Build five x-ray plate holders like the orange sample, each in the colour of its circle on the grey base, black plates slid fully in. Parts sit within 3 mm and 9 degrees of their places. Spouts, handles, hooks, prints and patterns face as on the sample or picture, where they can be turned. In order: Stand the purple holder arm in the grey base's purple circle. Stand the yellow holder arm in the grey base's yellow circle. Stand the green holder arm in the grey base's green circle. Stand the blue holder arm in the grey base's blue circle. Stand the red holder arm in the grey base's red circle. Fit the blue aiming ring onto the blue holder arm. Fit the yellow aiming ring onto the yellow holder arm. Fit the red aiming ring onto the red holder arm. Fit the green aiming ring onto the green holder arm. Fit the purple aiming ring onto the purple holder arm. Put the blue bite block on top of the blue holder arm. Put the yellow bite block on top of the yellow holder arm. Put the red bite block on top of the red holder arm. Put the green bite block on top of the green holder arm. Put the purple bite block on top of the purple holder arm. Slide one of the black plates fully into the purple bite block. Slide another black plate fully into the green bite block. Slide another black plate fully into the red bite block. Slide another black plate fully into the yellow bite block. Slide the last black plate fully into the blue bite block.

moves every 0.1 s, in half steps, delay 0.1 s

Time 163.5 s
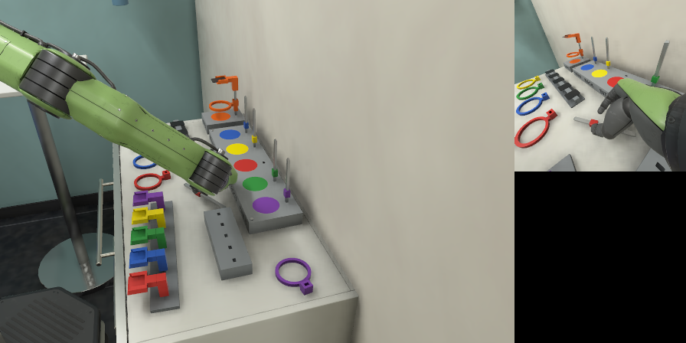C533 R470640450451578539563501578013t515527624i515567625m506544574r490540566e423561407

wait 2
R498502501
R497508502
R495512503499502498500
R493516505
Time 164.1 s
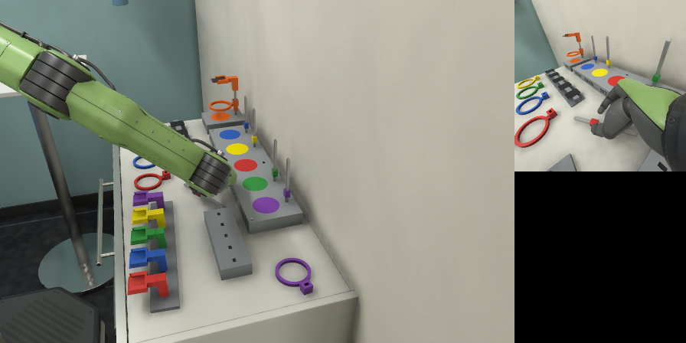C533 R469641451451578539563501578013t515527624i515567625m506544574r490540566e423562407

R492516506498504497500
R493518507
R495512506500502497500
R497510502
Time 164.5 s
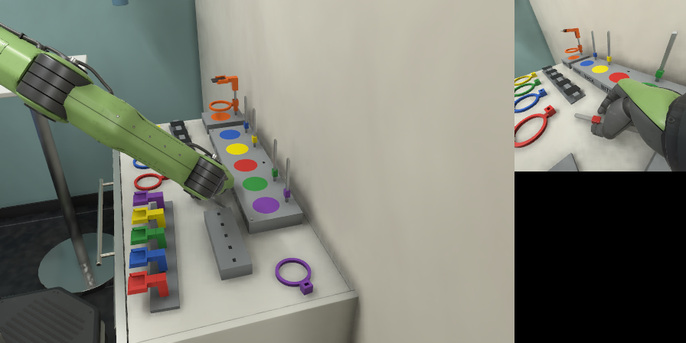C533 R468645452453579539565501576013t516527624i515567625m506544574r490540566e422562406

R498506501t499501500
Rt499506499i500495499m500500499r500500499
Rt500511497i501490497m500500497r500500497
Rt500514496i502487496
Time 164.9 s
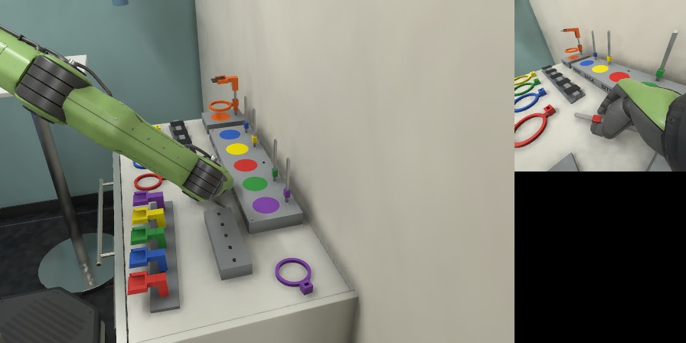C533 R468645452454579539565500576009t517529624i516564625m506544574r490540565e422563406

Ri501491498m500500497r500500497
Rm500500497r500500497
Rm500500497
Rt499509498i501493498m500500497r500500497
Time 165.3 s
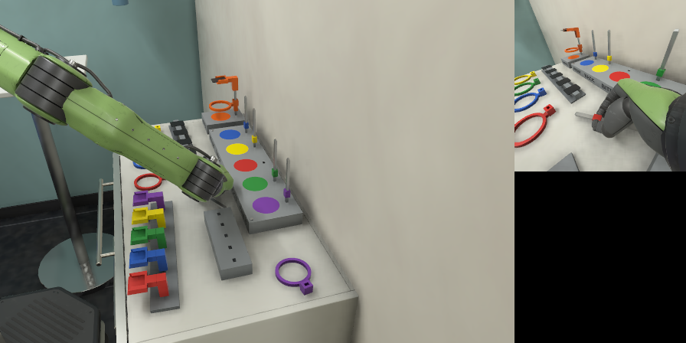C533 R468646452454579540565500576002t517534623i516559624m506544568r490540560e422563405

Rt499510498i501492498m500500497
Rm500500497r500501497
hold
Rt499510497i501491497m500500497
Rm500501498r500501499
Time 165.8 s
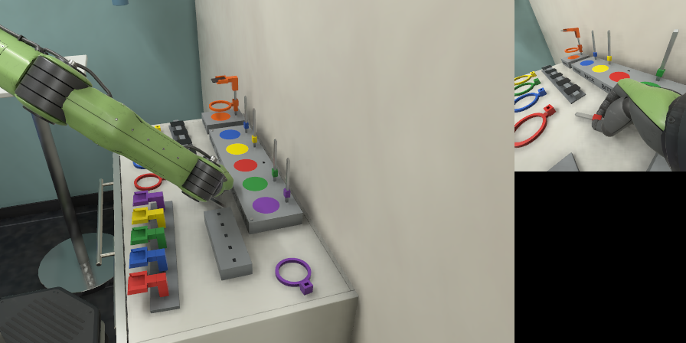C533 R468646452454579540565500576001t517535623i516559624m507544565r490541557e422563405

R498498501e499494498
R500486500e499480498
R500468500t500509498i501492498m500500499r500501499e500468500
R497458500t500504499i500496499e500458500
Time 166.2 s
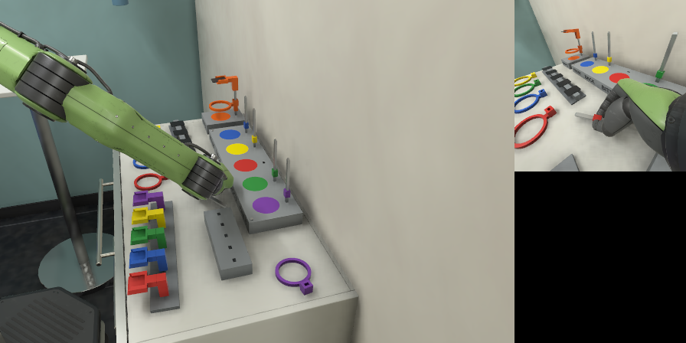C533 R468644452454579540565500576002t516535623i516559624m507545563r490542556e421562405

R496464501t500503499i500497499m500500501r500501500e500462500
R497480500r500500501e500478500
Rt501504499i501495499m500500502r500499502
hold
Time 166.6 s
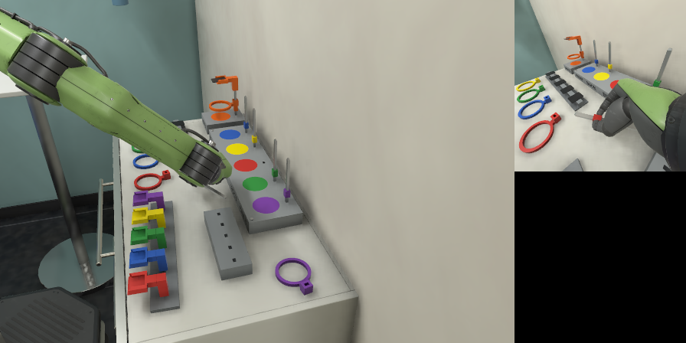C533 R467637452454579539565500576003t516534624i516560625m507545564r490543556e421555405

hold
hold
hold
hold
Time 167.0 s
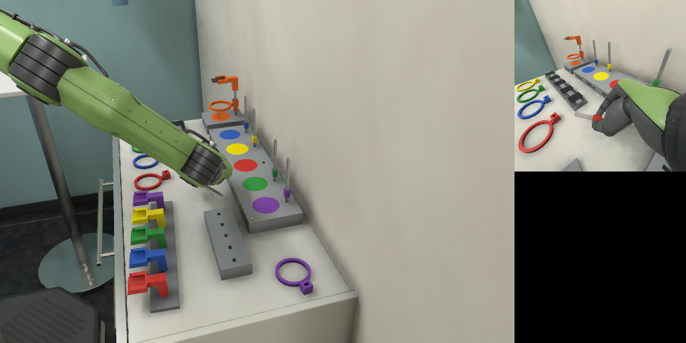C533 R468637452454579539565500576003t517534624i516560625m507545565r490542557e421555405

R501500502
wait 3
R500496500
R500490500e500490500
R500486500e500484500
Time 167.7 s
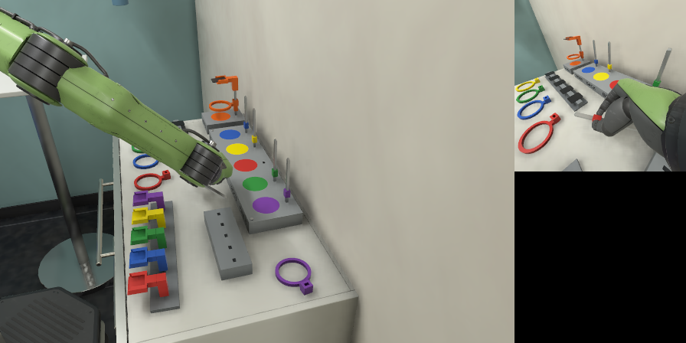C533 R468637452454579540565500576003t517534624i516560625m507545565r490542557e422554405

R497490500e500488500
hold
R500500500
hold
